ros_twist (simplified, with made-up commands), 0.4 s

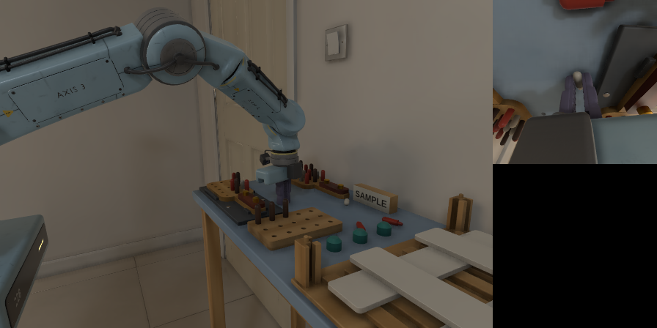R 714 88 13, 0 -1 -100, -96 -28 0, 10. Base. Camera 342 -554 278, 38 90 -23, 92 -40 -4

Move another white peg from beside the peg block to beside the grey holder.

twist: {linear: {x: 0.000, y: 0.000, z: 0.000}, angular: {x: 0.00, y: 0.00, z: 0.00}}
gripper: {position: 0.025}
cmd_vel: {linear: {x: 0.000, y: 0.000}, angular: {z: 0.000}}
